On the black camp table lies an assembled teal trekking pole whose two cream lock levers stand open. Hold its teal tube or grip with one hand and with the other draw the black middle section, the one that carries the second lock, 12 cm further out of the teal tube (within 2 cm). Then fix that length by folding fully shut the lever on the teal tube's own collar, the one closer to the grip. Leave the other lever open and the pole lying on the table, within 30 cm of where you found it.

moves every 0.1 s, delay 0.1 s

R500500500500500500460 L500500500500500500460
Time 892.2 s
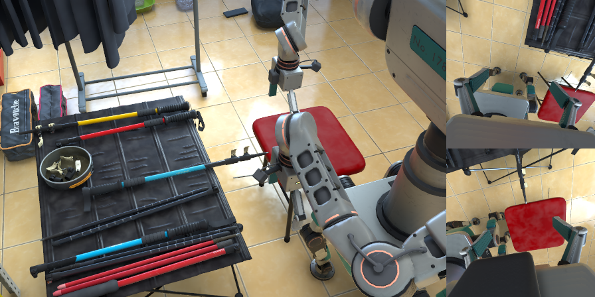C547 R544734509500600500471500596144e563622577 L534732415500600500471500596144e563674336

R490506498500500500460 L498497503500503502460
R475514496500500501460 L495493508500507505460
R459524493500500501460 L492490513500511508460
R448530492501500501460 L490488516500513510460
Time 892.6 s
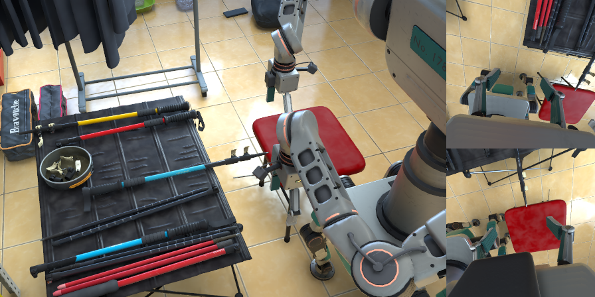C547 R537738508499600500471500596104e567635578 L533730417496600500477499597103e562673337

R442534489501500501460 L489487516501513511460
R438536488501500501460 L489487516501514511500
R436537487501500501466 L489487516501514511500
R435537488 L490487516500514511500
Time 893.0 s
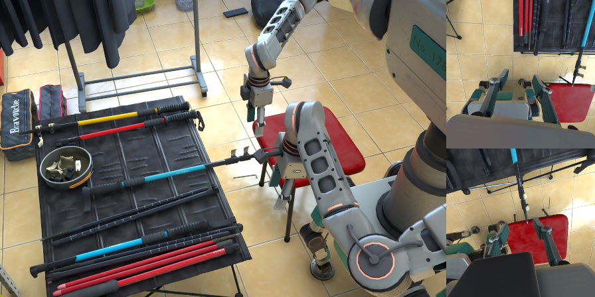C547 R518749505500600501472499596052e569666569 L530726423484599503493496600063e561673340

R435537488501500502500 L489486516500514511500
R434537488 L489486516500514511500
R436536488501500503500 L489486517501514511500
R437535489 L490487517501514511500e502504505
